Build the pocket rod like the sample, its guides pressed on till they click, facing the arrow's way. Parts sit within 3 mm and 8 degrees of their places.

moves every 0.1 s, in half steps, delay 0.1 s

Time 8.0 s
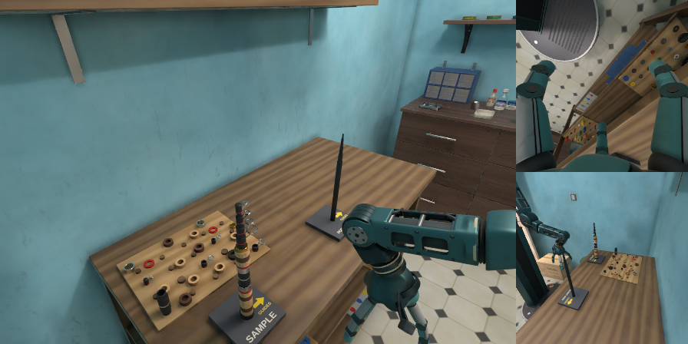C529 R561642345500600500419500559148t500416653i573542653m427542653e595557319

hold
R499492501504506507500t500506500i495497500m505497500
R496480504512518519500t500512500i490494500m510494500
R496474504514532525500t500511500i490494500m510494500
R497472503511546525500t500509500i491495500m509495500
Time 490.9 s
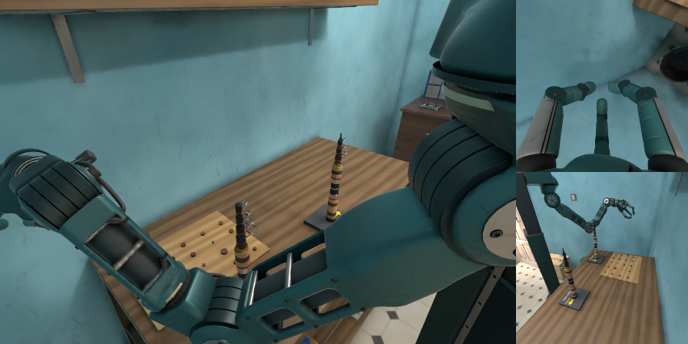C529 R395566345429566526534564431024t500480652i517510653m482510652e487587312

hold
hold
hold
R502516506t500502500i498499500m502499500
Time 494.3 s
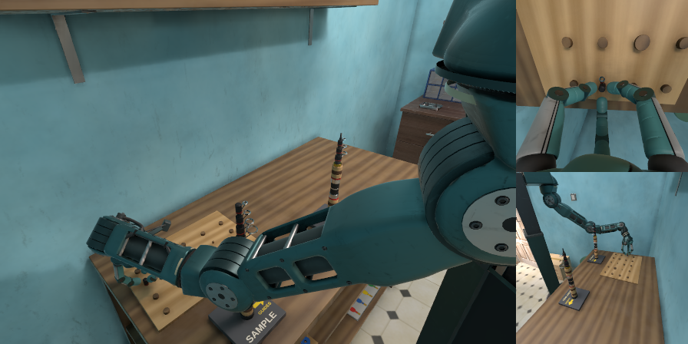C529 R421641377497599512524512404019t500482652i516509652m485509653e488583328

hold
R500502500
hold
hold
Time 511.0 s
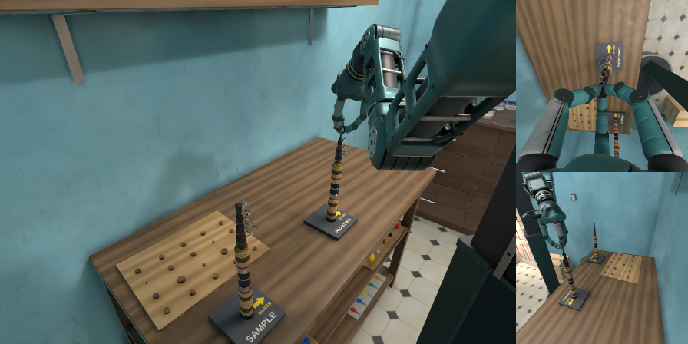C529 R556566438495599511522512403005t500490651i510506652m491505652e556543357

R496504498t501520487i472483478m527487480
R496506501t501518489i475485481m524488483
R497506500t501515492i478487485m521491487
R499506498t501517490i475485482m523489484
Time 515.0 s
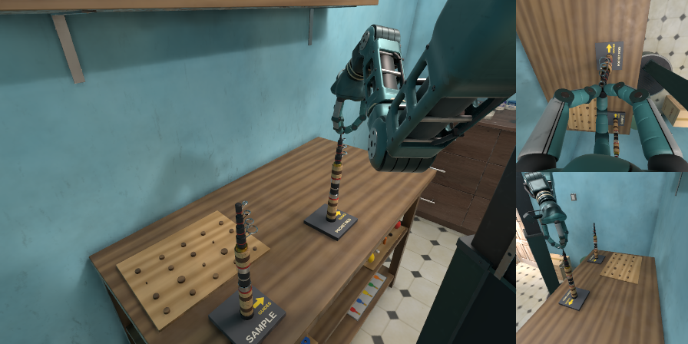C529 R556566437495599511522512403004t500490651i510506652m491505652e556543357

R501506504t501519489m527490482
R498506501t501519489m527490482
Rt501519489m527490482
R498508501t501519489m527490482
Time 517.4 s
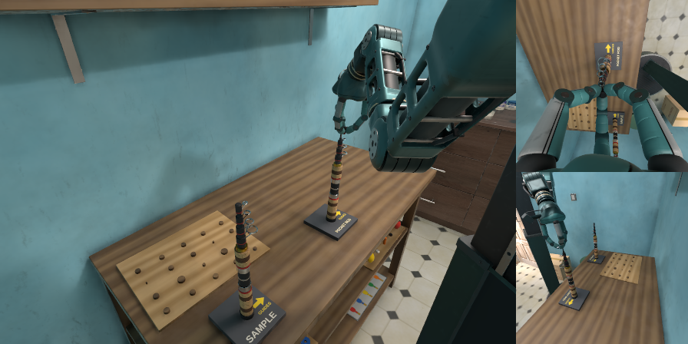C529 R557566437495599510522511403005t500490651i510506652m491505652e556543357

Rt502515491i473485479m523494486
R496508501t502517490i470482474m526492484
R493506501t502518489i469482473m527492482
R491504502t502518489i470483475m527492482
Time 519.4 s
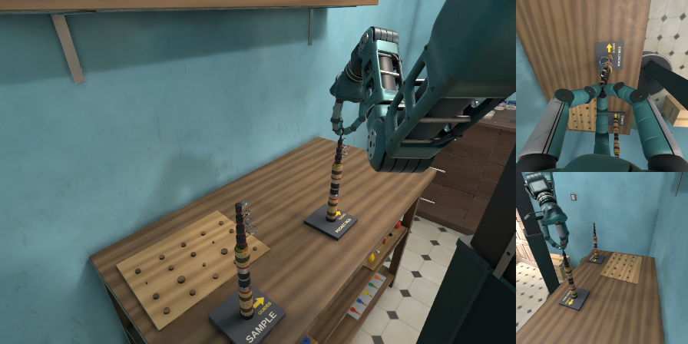C529 R555567437495599510522511403005t500490652i510506652m491505652e555543357

R500508500t502512494i474485479m520498490
R502508499t502512494i473485479m520498490
R502506499t502512493m520498490
R502506499t502512493i474485480m520498490
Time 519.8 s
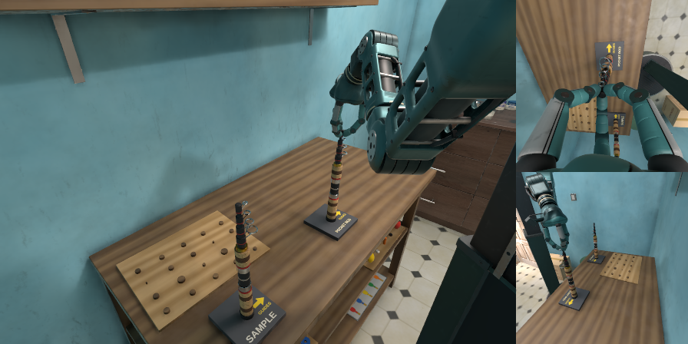C529 R555569438495599510522511403005t500489652i510506651m491505652e555544356

R500508500t502513493m520497490
R500510500t502514493i473485479m521497489
Rt502516491i472484477m524495487
R500510497t502518489i471483475m526493484
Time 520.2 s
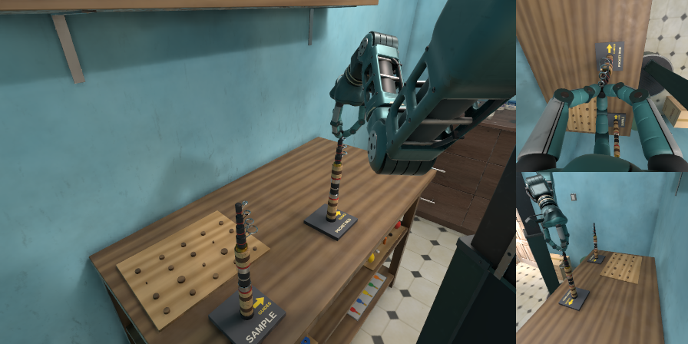C529 R555569438495599511522512403005t500489652i509505651m491505652e555544356

R499510498t502520488m527492483
R499510498497500500500t502520488i471483476m527492483
Rt502519489m527492483
Rt502519489m527492483
R499510498498500501500t502519488m527492483
R498500501500500500500t502519488m527492483
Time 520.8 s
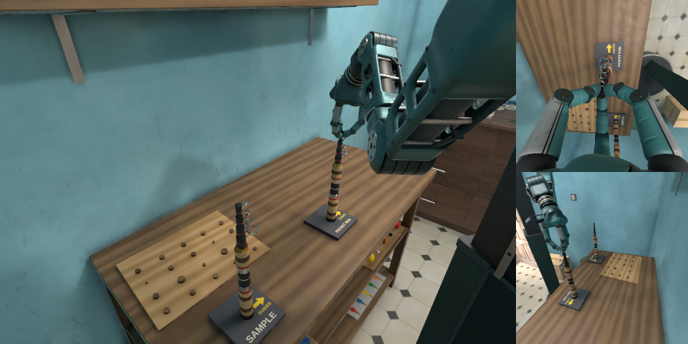C529 R555569438495599510522511403005t500489652i509505651m491505652e555544356

Rt502519488i472483477m527492483
Rt502519489m527492483
R500502500t502519489m527492483
Rt502519489m527492483
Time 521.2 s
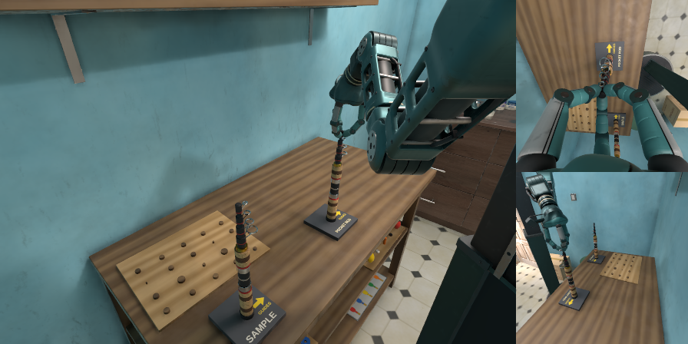C529 R555569438495599510522511403005t500490651i510506651m491505652e555544356

R500504500t502528481i460477458m537486470
R500510500t502536471i455474442m544480454
R500514500t502536470i455474440m545479453
R500516500t502536470i456474444m544480453
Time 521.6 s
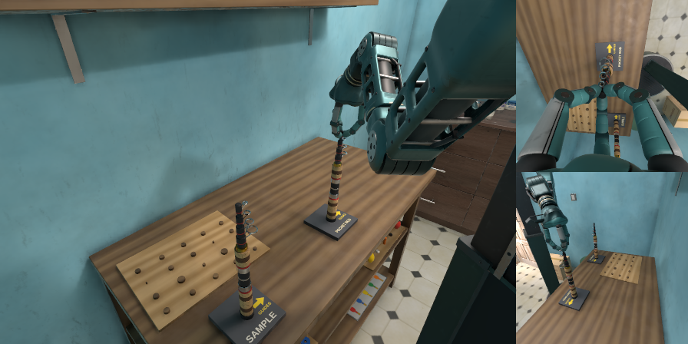C529 R555570438495599511522512403003t500491651i510506650m492505651e555544356

R502520499t502536471i456475447m544480454
R502526499t502535471m544480454
R502530499t502535471m544480454
R500534500t500537469i457475451m543475448
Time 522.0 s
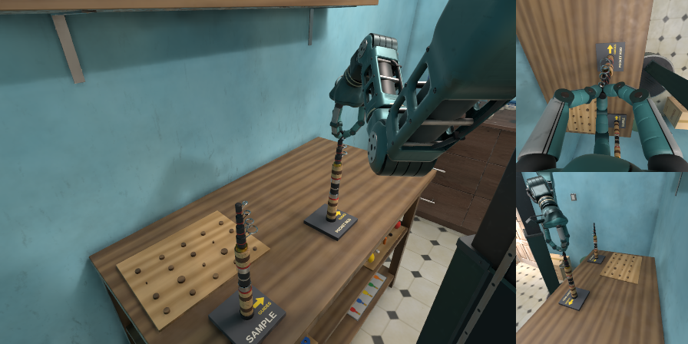C529 R555570438495599512522513403003t500491651i510506650m492505651e555544356

R500536500
R502542499
R502546499
R502550499
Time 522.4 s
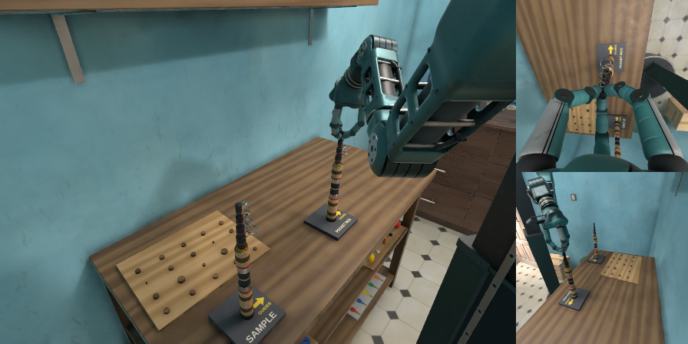C529 R555570438495599513522514403003t500491650i510506650m492504650e555544355

R502554499
R500504510498500501500
hold
R500510510500500500500
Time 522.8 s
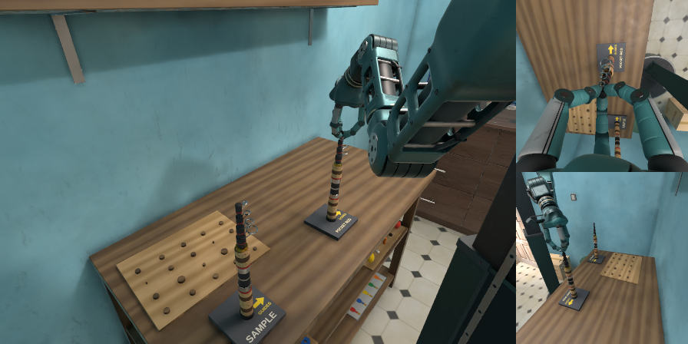C529 R555570438495599513522514403003t500491650i511506650m492504650e555544356

hold
hold
hold
hold
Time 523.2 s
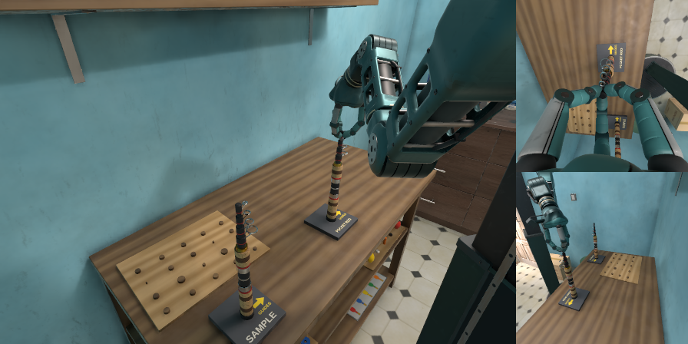C529 R555570438495599513522514403003t500491650i511506650m492504650e555544355

R501506507t500526482i466481472m533481471
Rt500506497i490494496m509495495
Rt500499500i500500501m501500500
R499506506t500499500i501500500m500500499
Rt500499499i501501499m500500499
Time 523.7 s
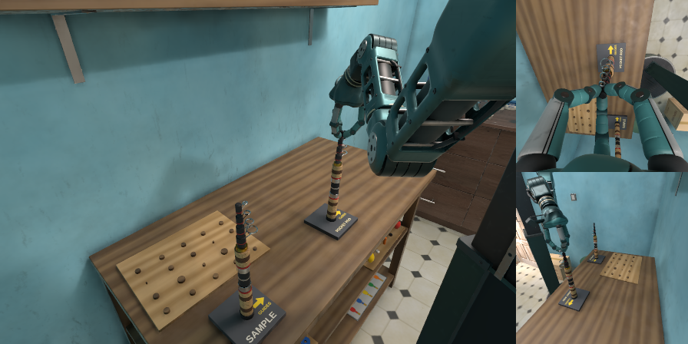C529 R555570439495599513522514403006t500490651i511507651m491505652e555544356

R499504506t500498499i501501499m499500499
R500494503t500492500i505503500m493504500
R500482503t500485502i512507501m486508501
R501466502t500482502i519511501m482510501
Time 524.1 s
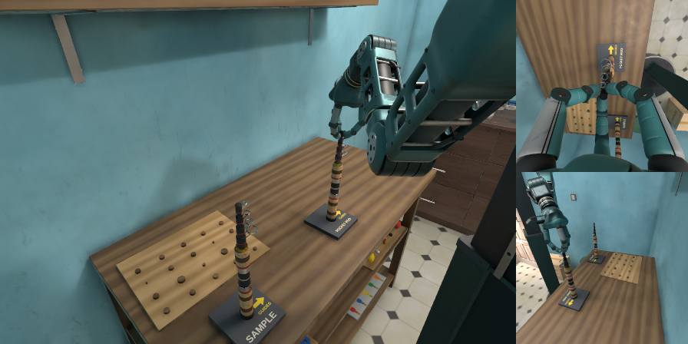C529 R555569439495599513522514403017t500484651i516509651m487508651e555544356

R500456500i512507501m488507501
R504450502504502499500i505503500
R509450505509502498500i499499500
R521450514514504499500t500499500
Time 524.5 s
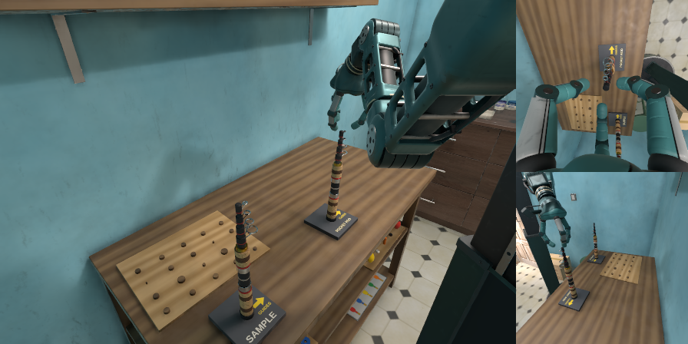C529 R556561439495599514521515403048t500469652i530517652m473516652e556542358

R531454524519506498500
R538464529519508498500
R538472529518506496500
R529478523513504497500
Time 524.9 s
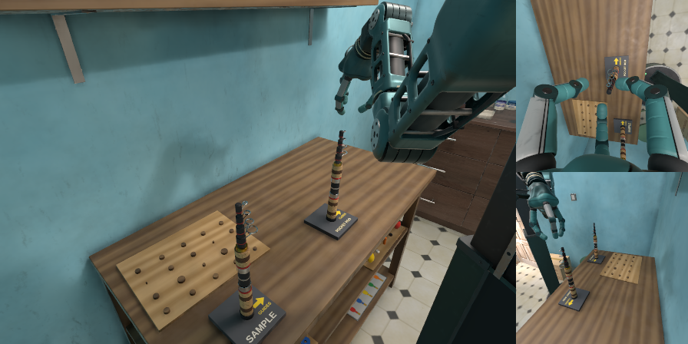C529 R562551444497596527518527405048t500468653i528516652m472516652e558540360

R521482517507502499500
hold
R502498503502500499500
R500500500
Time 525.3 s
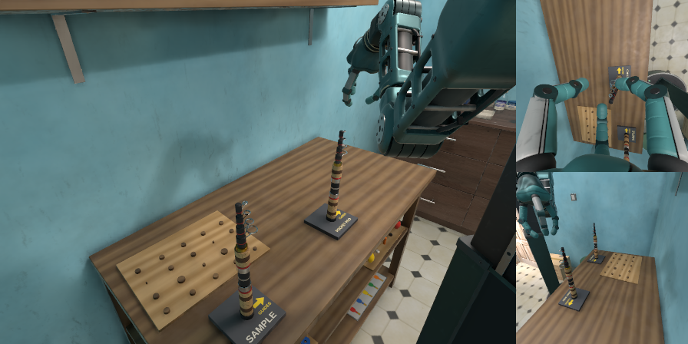C529 R567548448499595533516532407047t500468653i528516652m472516652e560539361

hold
hold
hold
hold
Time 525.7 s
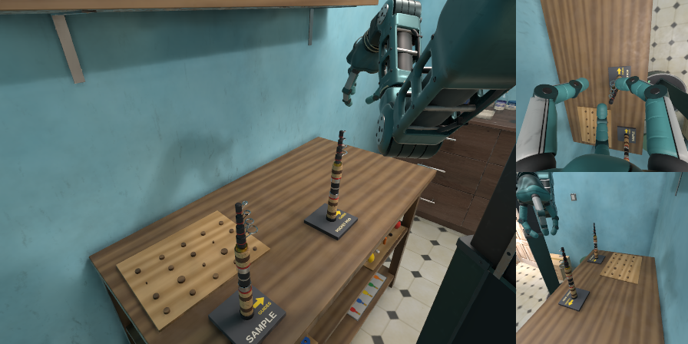C529 R567548448499594533516533407047t500468653i528516652m472516652e560539361

hold
hold
hold
hold
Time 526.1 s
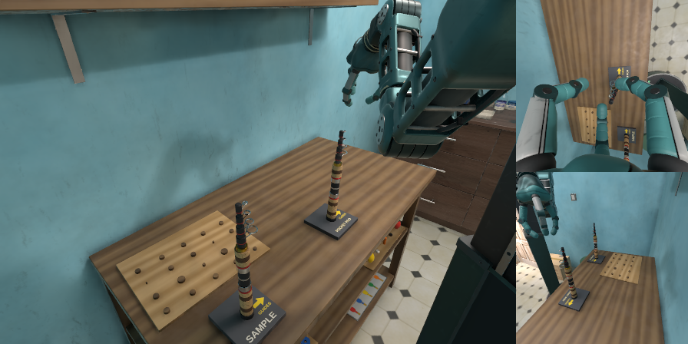C529 R567548448499594533516533407047t500468653i528516652m472516652e560539361

done
